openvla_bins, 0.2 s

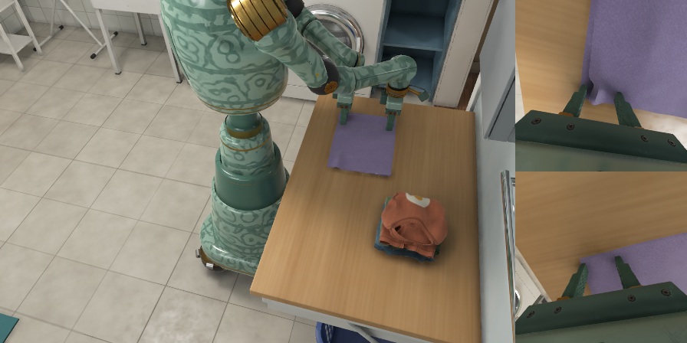R 445 -169 1452, 6 67 74, -28 72 -64, 50. L 299 -191 1487, 6 69 72, -29 70 -65, 50. Base. Camera 1790, -6 -68 -73

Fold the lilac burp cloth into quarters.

127 128 128 128 128 128 117 128 128 128 128 128 128 116 128 128 128
